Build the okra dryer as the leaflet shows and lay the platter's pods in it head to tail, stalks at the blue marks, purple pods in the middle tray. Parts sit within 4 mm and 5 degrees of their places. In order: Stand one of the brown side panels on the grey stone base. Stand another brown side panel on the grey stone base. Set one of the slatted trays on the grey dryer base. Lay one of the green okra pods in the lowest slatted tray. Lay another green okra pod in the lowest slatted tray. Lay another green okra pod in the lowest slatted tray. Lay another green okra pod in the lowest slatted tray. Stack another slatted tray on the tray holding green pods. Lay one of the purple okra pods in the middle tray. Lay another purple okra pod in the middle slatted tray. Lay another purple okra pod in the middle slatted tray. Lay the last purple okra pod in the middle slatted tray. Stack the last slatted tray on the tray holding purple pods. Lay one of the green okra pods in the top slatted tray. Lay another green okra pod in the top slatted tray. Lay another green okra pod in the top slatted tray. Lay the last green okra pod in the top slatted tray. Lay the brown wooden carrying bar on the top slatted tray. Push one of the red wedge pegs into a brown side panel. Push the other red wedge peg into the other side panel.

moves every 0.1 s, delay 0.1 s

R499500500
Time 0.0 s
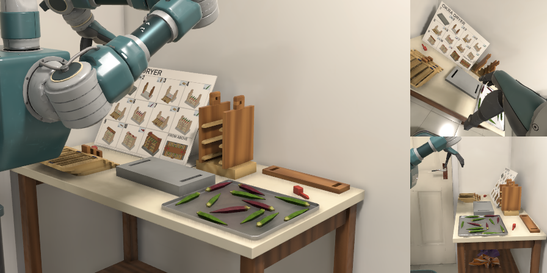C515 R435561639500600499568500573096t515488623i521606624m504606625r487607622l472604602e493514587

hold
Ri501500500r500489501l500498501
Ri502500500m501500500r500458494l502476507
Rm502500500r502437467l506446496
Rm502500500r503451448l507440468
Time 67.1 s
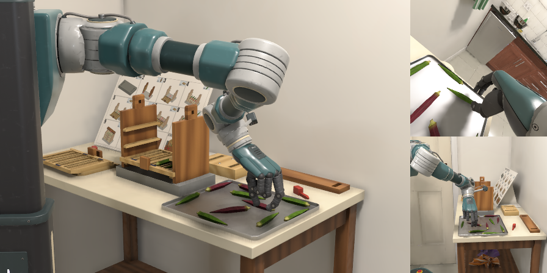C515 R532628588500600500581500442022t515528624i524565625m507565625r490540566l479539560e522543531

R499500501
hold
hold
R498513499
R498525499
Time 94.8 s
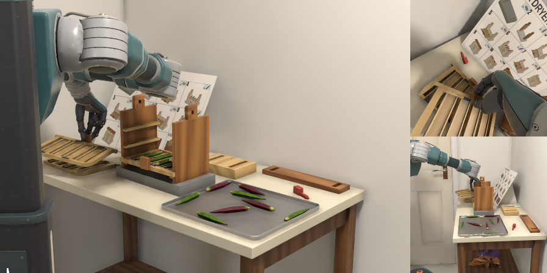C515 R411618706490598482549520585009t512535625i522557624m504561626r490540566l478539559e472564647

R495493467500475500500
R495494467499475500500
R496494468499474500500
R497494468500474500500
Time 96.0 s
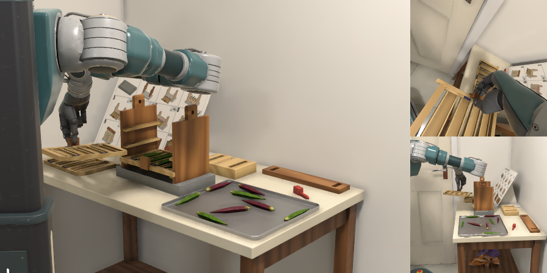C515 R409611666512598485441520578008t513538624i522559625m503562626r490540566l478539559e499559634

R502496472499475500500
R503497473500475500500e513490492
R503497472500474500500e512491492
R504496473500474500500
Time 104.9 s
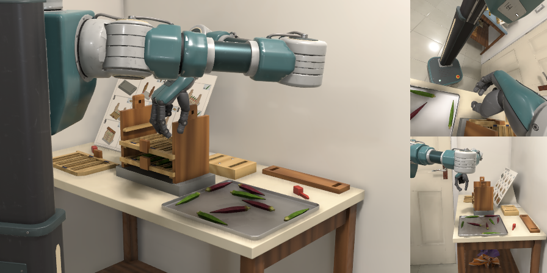C515 R482593618506599509412509453021t515529624i524565626m506564625r490540566l479539559e546543565

R541521524498497501500
R546525528498496501500
R548527531497496501500
R548527531497495501500
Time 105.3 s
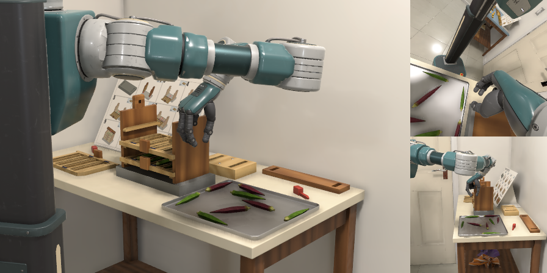C515 R501603630503600506414505449021t515529624i524565626m506564625r490540566l479539559e545547568

R548529531497495501500
R546532530497495501500e487510532
R542535527497495500500
R535536524498495499500
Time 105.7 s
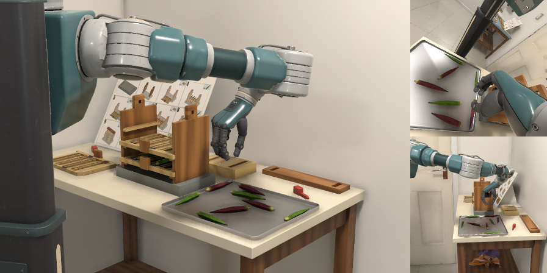C515 R521616642500600501418500443021t515529624i524565626m506564625r490540566l479539559e540552581

R522534515499496499500
R511527507
R504515502
R500505500
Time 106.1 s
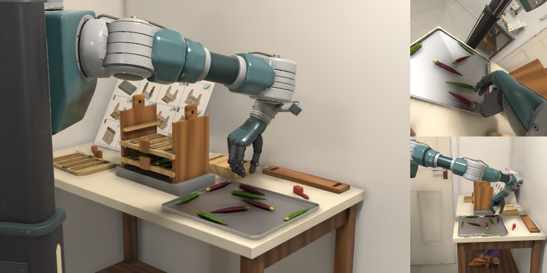C515 R528628646500600500420500440021t515529624i524565626m506564625r490540566l479539559e535557589

hold
hold
R499499500500500500500
hold
R499504499
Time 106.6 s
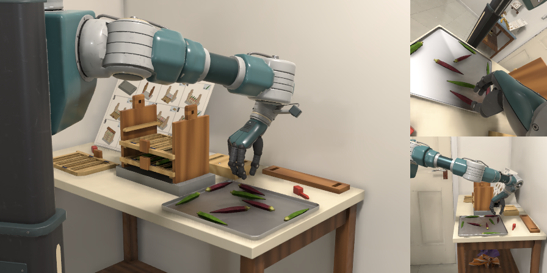C515 R528628647500600500420500440021t515529624i524565626m506564625r490540566l479539559e534557589

R500514499500499500500
R500520499
R499518499500499500500
R499512498
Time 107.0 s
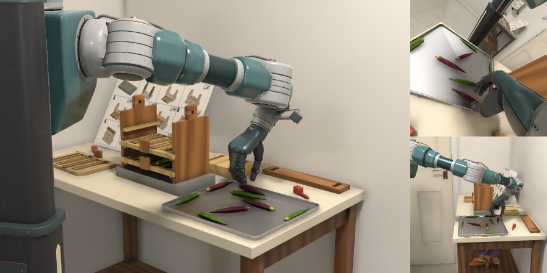C515 R529634647500600500421500439021t515529624i524565626m506564625r490540566l479539559e532560591

R497505498
R496503497
R496504497
R496506496
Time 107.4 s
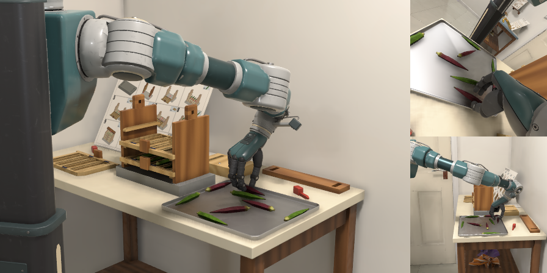C515 R528637646500600500421500439021t515529624i524565626m506564625r490540566l479539559e532561590

R495504497
R496504497
hold
Rt500503500
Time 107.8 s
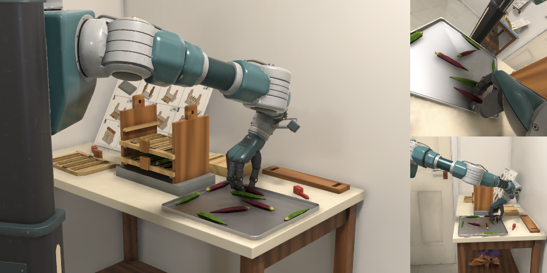C515 R527638645500600500421501439022t515527625i523563625m506564625r490540566l479539559e532562590

hold
Rt501504499i500502500
Rt500508499i500496500m500496500
Rt500507499
Rt500506500m500496500
Rt500503500i500495500m500496500
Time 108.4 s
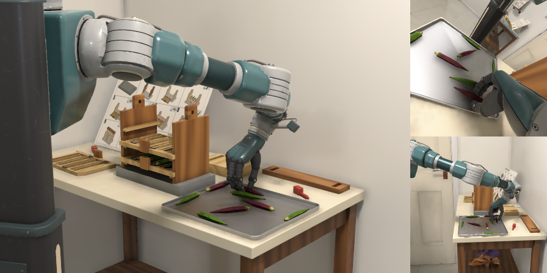C515 R527638645500600500421500439014t515532624i524561625m506561625r490540566l479539559e532562590

Rt500498500i500495500m500498500
Ri500494500m500501500
Rt500504499i500498499m500499499r500500499
Rt501510498i499497498m500496499r500500497l500500498
